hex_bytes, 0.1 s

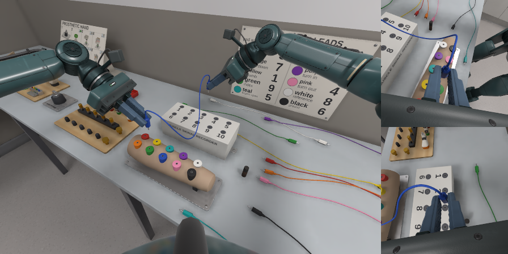R 71 280 526, -65 72 24, 35 0 94, 13. L -120 280 340, 72 64 -28, -35 -1 -93, 13. Base. Head 0 42. Camera 487, 0 67 74, 100 0 0

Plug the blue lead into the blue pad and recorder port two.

8028198F9800800800FFF7FA81A8EB800800800FFF800800800800800
